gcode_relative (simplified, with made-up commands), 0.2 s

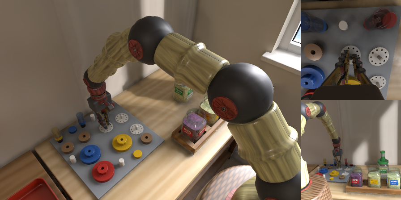R 733 12 46, 0 0 -100, 1 -100 0, 9. Base. Camera 101 336 854, 51 -51 -70, -71 -70 -1

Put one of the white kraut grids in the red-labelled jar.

G91 G1 X-0.4 Y-0.5 Z8.0 A0.0 B0.0 C0.0 S0.0
